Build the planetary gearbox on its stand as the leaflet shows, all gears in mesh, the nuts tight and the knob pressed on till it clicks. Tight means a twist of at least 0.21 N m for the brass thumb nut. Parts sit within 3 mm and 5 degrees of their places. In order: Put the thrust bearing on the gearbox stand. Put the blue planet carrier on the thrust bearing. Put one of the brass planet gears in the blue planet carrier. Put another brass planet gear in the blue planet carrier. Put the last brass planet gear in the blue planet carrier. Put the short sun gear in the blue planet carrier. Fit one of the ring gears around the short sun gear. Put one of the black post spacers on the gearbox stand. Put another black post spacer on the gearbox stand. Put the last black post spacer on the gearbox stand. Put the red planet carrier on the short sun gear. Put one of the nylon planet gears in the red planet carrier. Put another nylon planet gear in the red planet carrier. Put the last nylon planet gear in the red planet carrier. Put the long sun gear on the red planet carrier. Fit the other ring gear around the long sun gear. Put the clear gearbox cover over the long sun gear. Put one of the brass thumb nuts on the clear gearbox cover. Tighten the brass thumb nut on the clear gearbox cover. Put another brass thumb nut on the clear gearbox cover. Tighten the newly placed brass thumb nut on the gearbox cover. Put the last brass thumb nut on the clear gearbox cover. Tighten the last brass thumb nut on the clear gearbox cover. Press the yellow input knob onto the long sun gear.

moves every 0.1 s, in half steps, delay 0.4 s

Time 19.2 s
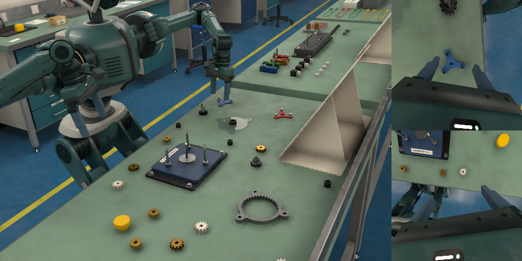C527 R423621498521598496481500402110e346599482 L517659626491599494444500583079e501591700

L500524500500500500497
L500518500
L500510500
hold
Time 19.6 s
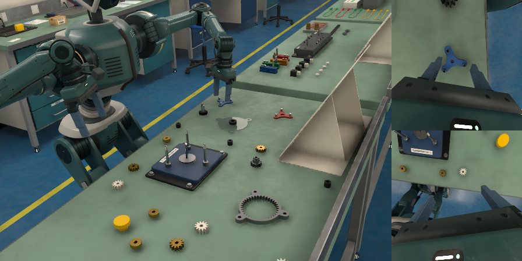C527 R423621498521598496481500402110e346599482 L519662627491599494445500583068e501592700

hold
L500500500500500500494
hold
L500500500500500500494
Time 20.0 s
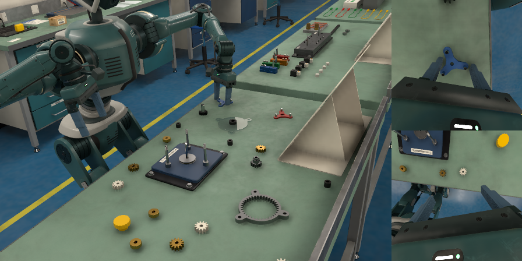C527 R423621498521598496481500402110e346599482 L519665627491599494445500583065e502592700

hold
L500500500500500500494
hold
L500498500
